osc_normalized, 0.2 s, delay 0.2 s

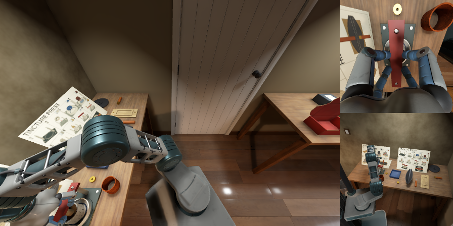R 223 499 138, 3 3 -100, -94 -35 -4, 44, tips 0 -31 157, 32 0 157, 0 32 156, -31 0 157. Base. Camera 13 130 716, 63 -30 -72, -42 -91 0

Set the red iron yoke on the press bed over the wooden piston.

[0.003, -0.001, -0.028, 0.000, 0.000, 0.000, 0.63, 0.000, 0.000, 0.000, 0.000, 0.000, -0.006, 0.000, 0.000, 0.000, 0.000, 0.000, 0.000, 0.000, 0.000, 0.000]
